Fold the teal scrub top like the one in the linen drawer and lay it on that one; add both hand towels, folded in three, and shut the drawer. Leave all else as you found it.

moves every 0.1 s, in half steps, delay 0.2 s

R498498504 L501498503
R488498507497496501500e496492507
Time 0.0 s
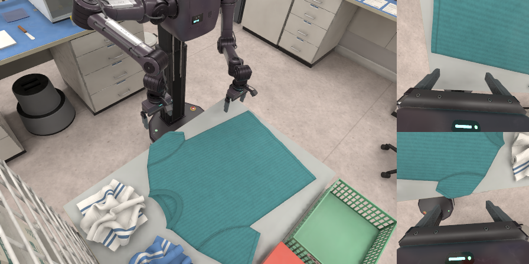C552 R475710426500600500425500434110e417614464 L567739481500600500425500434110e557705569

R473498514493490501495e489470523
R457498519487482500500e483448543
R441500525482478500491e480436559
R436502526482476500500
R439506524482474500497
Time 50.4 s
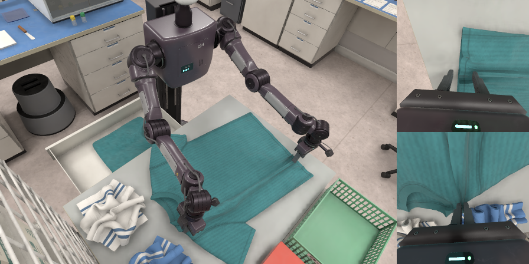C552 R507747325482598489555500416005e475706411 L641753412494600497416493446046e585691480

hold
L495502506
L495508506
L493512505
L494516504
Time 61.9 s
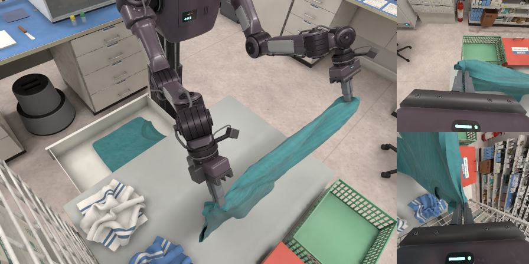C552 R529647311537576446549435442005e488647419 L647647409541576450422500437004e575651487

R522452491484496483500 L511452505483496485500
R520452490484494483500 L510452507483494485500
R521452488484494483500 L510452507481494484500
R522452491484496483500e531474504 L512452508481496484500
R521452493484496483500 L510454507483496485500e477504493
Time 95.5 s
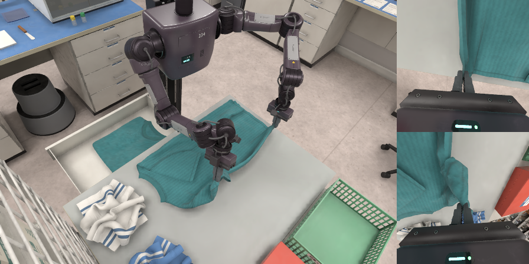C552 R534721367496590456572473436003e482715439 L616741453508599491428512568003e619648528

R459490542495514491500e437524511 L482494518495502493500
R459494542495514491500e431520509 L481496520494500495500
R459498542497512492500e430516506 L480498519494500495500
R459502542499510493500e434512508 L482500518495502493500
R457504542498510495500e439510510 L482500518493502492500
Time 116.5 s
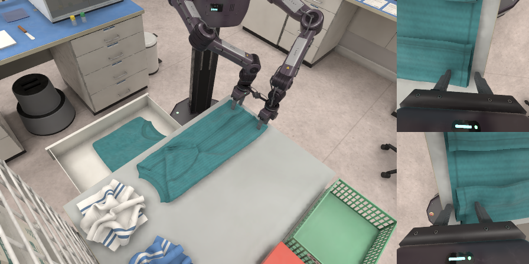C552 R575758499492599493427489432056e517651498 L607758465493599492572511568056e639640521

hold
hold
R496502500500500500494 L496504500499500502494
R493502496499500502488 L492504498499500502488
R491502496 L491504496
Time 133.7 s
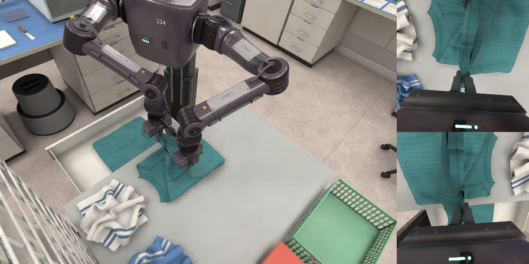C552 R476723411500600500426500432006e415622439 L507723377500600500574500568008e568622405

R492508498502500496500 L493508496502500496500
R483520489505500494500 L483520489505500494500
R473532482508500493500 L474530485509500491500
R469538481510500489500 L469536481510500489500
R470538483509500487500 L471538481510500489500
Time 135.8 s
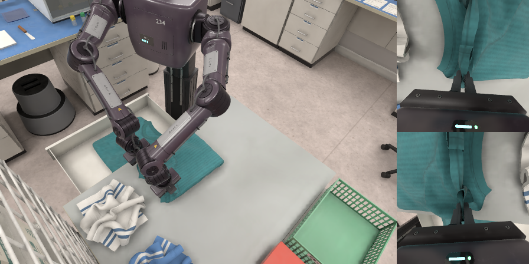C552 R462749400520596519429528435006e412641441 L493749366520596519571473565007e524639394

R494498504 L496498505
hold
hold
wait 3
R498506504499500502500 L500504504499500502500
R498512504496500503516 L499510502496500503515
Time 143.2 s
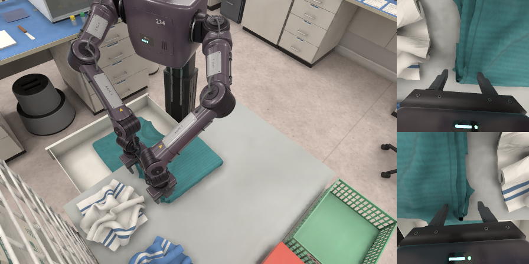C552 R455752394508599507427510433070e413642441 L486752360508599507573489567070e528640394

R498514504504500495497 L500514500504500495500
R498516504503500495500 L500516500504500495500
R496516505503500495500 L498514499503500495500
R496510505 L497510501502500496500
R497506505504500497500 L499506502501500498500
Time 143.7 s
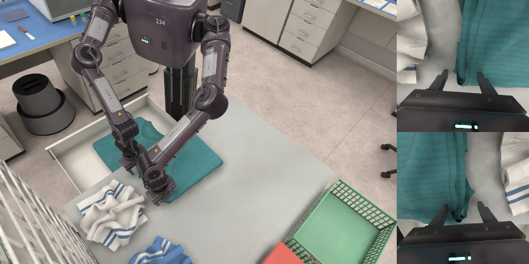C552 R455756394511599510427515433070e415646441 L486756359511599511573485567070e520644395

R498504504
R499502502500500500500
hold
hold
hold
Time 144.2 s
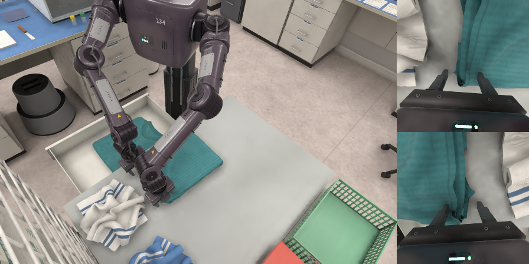C552 R454758394513599512427517434067e416647441 L486757359512599511573484567070e519645396

hold
R498502504
R498502504500500500495 L501504503501500498493
R500502504501500498500 L505504504502500496500
R502502505502500496489 L505504507504500495487
R505502509504500495500 L507504508
R506502510504500495490 L510504512504500495484
R507502512504498495500 L514502513505500494500
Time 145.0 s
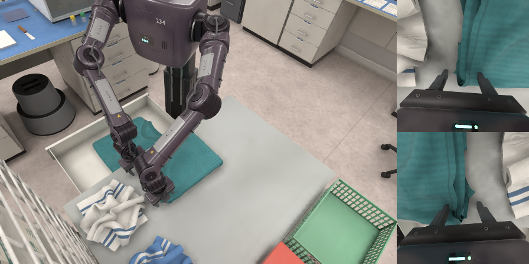C552 R454758394514598512427519434056e416647442 L486757359513598512573482566059e517645396

R509502513504498495494 L511502514504500493490
R511502514504500495500 L513502515504500493490
R510502512503500495493 L512500512504500495496
R508502511503500495500 L510502512504500495500
R506500510504500495491 L510502512504500495490
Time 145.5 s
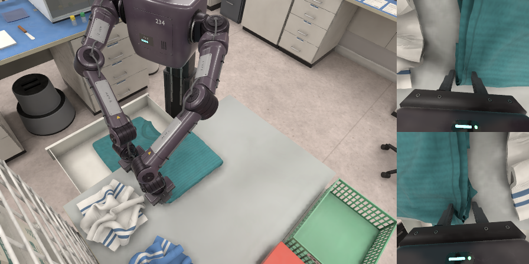C552 R456758396517597516428523434039e416648442 L487757360517597515572477566041e516646396

R510500512504500495490 L512502512504500495500
R506498510504500497495 L512500512504500495490
R505498509502500496500 L510498512504500495500
R505498509503500495493 L506498510503500495492
R505498509 L506498510503500495500
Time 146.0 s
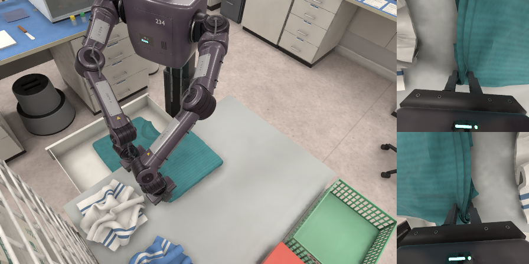C552 R458758397520596519429527435025e416649442 L489758362520596518571473565026e513647397

R503498508504500497494 L505496512504500495493
R503498508504500497500 L506496510
R503498508502500496493 L506496510502500496494
R505498509501500498493 L506496510502500496494
R503498508 L504498511
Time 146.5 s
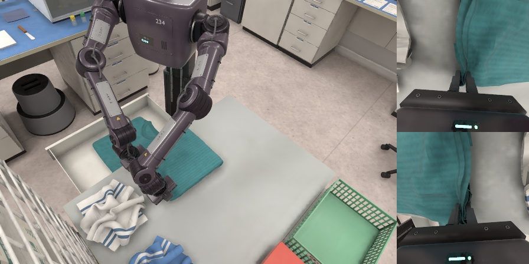C552 R459757398524595522430532436009e417649442 L491757363523595521570469564007e511648398

hold
R499500506 L504498506
hold
hold
hold
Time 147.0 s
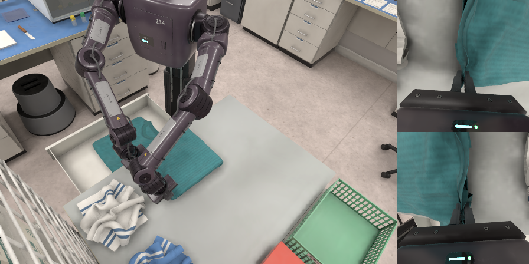C552 R460757399524595522430532436008e416649442 L491757364524595522570467564007e511648398

hold
R501492507499500502500 L504490506499500502500
R500482509498500504500 L505480507498500504500
R502472510496500505500 L505470507496500505500e533468487
R503464508495500506500 L505462509495500506500
R504458506495500506500 L505458509495500506500
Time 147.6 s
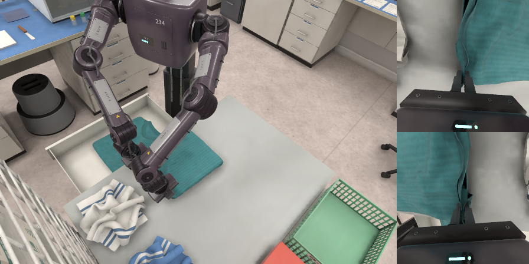C552 R460753400522595520430530435007e413647442 L492753364522595520571470564006e518643395

R503458508495500506500 L505458507495500506500
R503460508495500506500 L505458507495500506500
R502460505495500506500 L504460506495500506500
R504460506496500505500 L504460506496500505500
R503462508496500505500 L504462506496500505500
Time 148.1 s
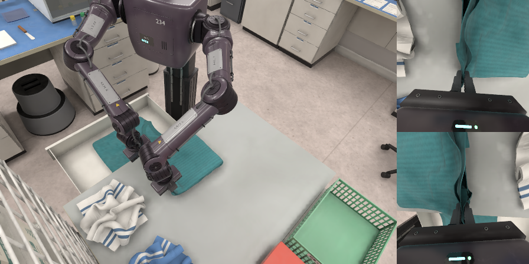C552 R462743401516598515428522434007e408639441 L493742366516598515572478566006e532633393

R501470507496500505500 L502470505496500505500
R500478504e504482495 L502478505496500503500
R500488504499500502500 L502488505
hold
R498500504
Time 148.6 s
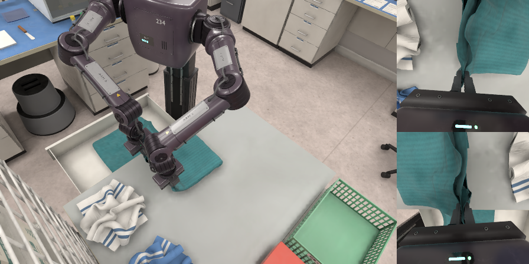C552 R463736401513598512427518433007e406634441 L494736366513598512573483566006e538629394

hold
L498498504
hold
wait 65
R498496504497500501500 L500496504
R504484506496500503500 L504484506496500503500
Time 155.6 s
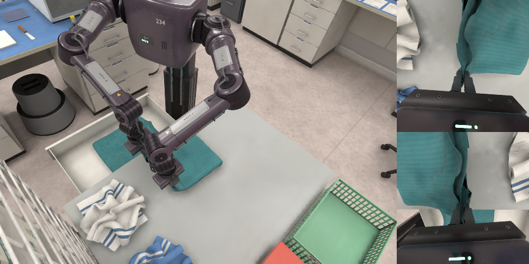C552 R463736401513598512427518433007e406634441 L494736366513598512573482566006e538629394

R508472511496500505500 L508470511495500506500
R514458516494500508500 L515456514494500508500
R518446518490500511500 L518448518491500509500
R515442519490500511500 L518442518490500511500e556470518
R514440518490500511500 L514440516490500511500
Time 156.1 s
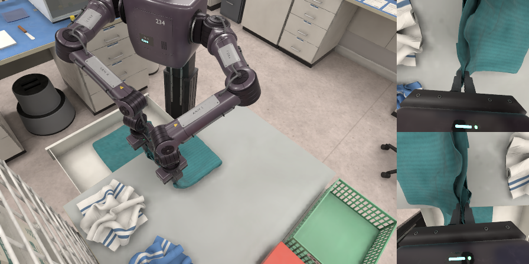C552 R466727404507600507427510433007e406629441 L497727369507600507573490567006e550624396

R511440514490500511500e516444499 L511440514490500511500
R510442512490500511500e524434501 L510442512491500509500
R508440511491500509500e527432504 L508440511491500509500
R506440510493500510500e523440507 L506440510493500510500
R505440509494500508500e518450509 L506440510494500508500
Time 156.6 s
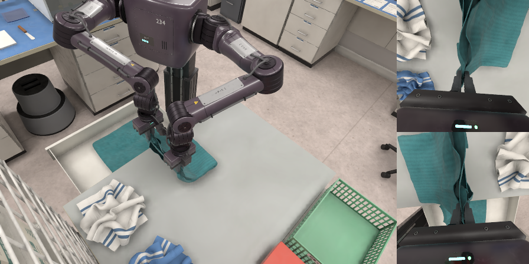C552 R469711407498600497426496432007e410613441 L500711372497600497574504567006e565618404

R505440507495500506500e519450511 L505438507495500506500
R503438508495500506500e522444515 L504438506496500505500e520476519
R504438506495500506500e523438520 L502438505495500506500e517472520
R503438508495500506500e524440523 L503436508493500505490e519476520
R501436507495500506500e522448524 L504436506493500505500e517476520
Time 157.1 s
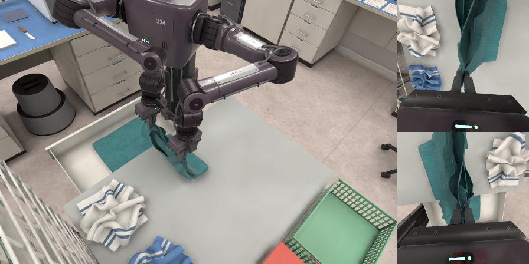C552 R471694408491599492427488433007e415598445 L502694373490599492573513567006e574613410

R502436505495500506500e524446529 L502436505495500506500e515480519
R501440503495500506500e524450529 L500438504495500506500e512482517
R498452504495500506500 L498452504496500505500e506478514
R498466504 L497466501
R497482501 L497482501499500502500
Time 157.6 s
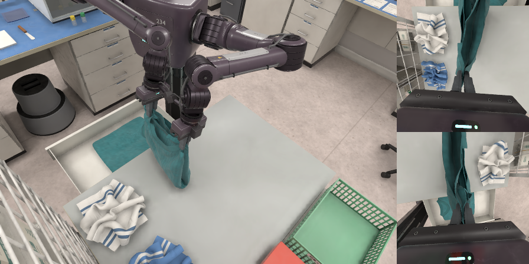C552 R471678409485598487428480434007e420584453 L503678374485598486572520566005e578607416

hold
L499498502
R500498504
hold
hold
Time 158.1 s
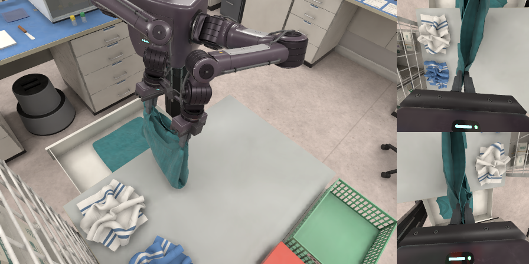C552 R471676409485598487428480434007e420583453 L503676374485598486572520566005e578607417

hold
R498498504 L497498505
hold
hold
hold
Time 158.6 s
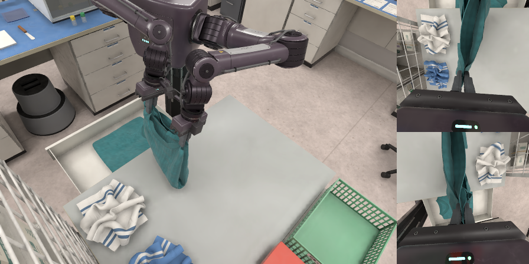C552 R471676409485598487428480434007e420583454 L503676374485598486572520566005e578607417

hold
B496499495
B484497481
R498498508497500501500 B469494463
B456492449
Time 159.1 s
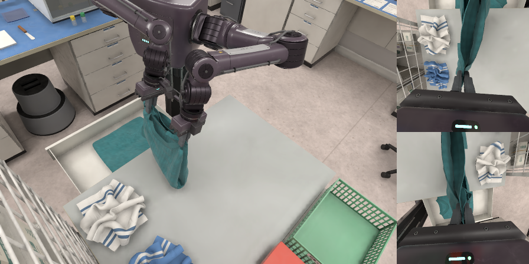C552 R469677410484598487426480435007e420583458 L500677375484598487574520565005e577607417

B449490441
B447490439
B451491443
B460493454
B474496469
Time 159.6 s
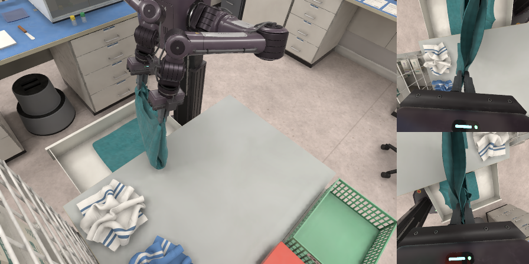C552 R457676445482598489414479453007e418583499 L479675404482598490586521547005e563607425

B489499486
hold
hold
hold
hold
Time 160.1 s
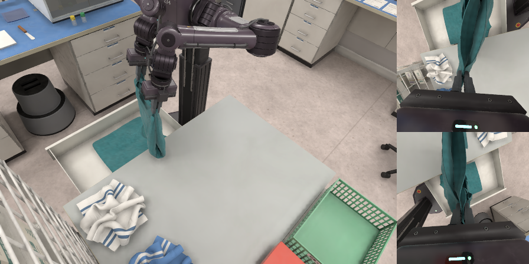C552 R455677451481598491412479458007e420583509 L475677408481598492588520542005e560607427

hold
hold
hold
L499500497
hold
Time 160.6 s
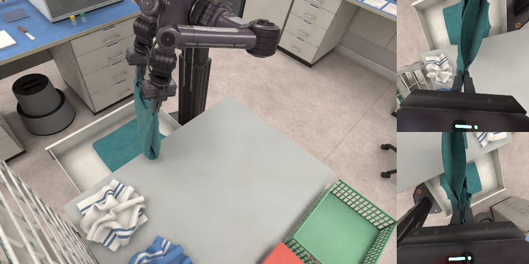C552 R455676452481598491412479458007e420583509 L475676409481598491588521542005e560607427

hold
hold
R484496506500498500500 L489496508500498500500
R467498504500496500500 L475498510500496500500
R450500502499494502500 L462500510497494501500
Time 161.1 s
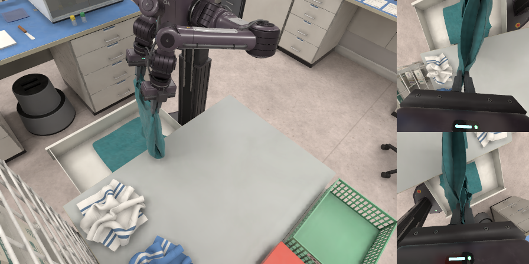C552 R454676452481598491412479457007e419583510 L474676409481598491588521543005e559606427

R437500501497494501500 L453498510497494501500
R436498500498494499500 L453496510499494502500
R437498501500492500500 L454498511499492502500
R443498499499492502500 L457498510499492502500
R445498500499492502500 L458498508499492502500
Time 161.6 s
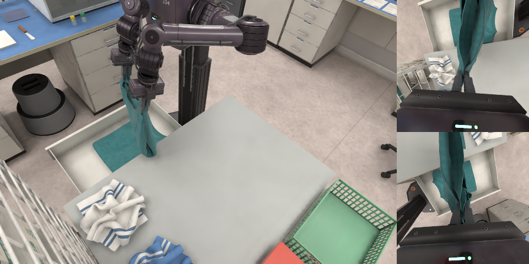C552 R438677451482598489415479452007e409582515 L462676411482598489585521549005e548602424

R445498500499492502500e480496519 L459498507499492502500
R445498498499494502500e482496518 L457500506499494502500
R445498498499494502500e481500515 L459498507499494502500
R448500497499492502500e482504514 L460498505499492502500
R453500497499492502500e483504512 L462500504499492502500e455488500
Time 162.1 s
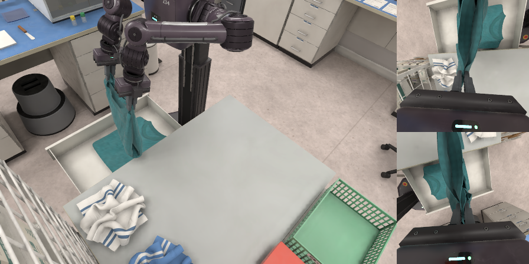C552 R423677449481597487419477446007e403582520 L451676412481597488581522555005e537599423

R455498496497492501500e484504510 L464500500497492501500
R455498496497492501500e487504509 L465498499497492501500
R458500495500492500500 L466498501499492502500
R461500494500492500500 L467498499499492502500
R464500491499492502500 L470500497499492502500
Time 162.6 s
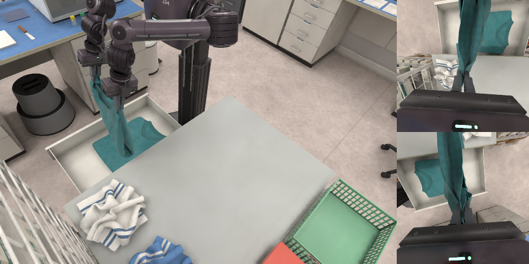C552 R410677447482597485424477440007e399582524 L440677411482597486576523561005e526597423

R464500491499492502500 L471500495499494502500
R467500490499494502500 L472500493499494502500
R469502490499496502500 L475502492498494499500
R472504489 L475506492
R474510489 L476510490499500502500
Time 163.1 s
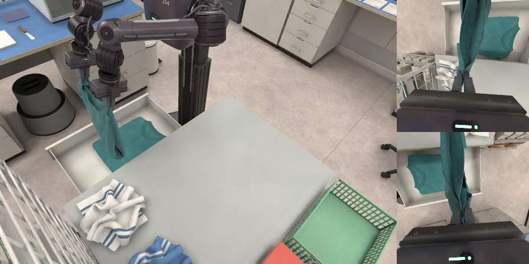C552 R400678444482597484428476435007e397584524 L432678409482597484572524565005e517597424

R474516489 L476514490
R474518489497500501500 L476520490
R476522490 L476524490
R475526492 L478526491497500501500
R478530491 L478528491
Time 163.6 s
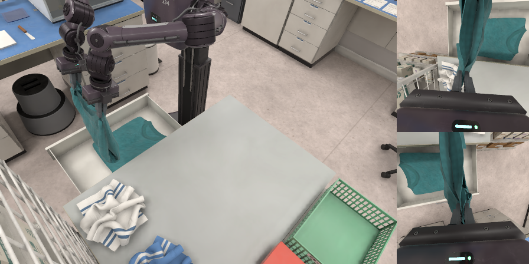C552 R393683440482597483428475435007e395588522 L425683405482597484572524565005e510600424

R480532490e492534480 L478532489
R480534490499500502500e492536480 L479532488
R480534490e494534481 L478534489499500502500
R483534489e493538483 L483534489
R487526494e491536487 L487526491
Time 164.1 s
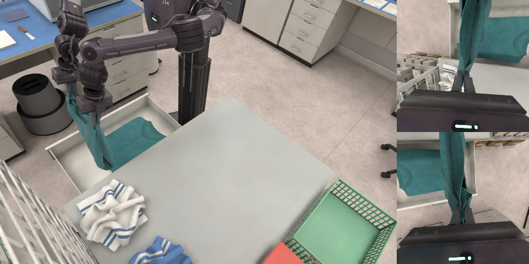C552 R387692436481597483428475435007e393596518 L419692402482597483572525565005e503605424

R495516497e494528490 L491516496
R497506501497500501500e500514491 L497506501
Re500508496
hold
hold
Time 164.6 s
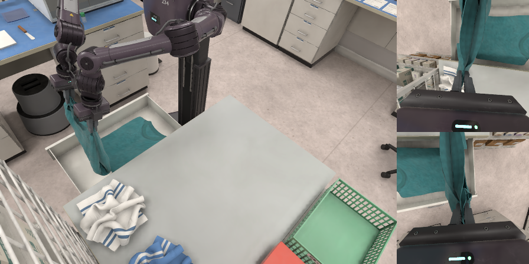C552 R384697435481597482428474435007e391600517 L416697400481597483572525565005e500608424

hold
hold
R502500501 L502500501
hold
hold
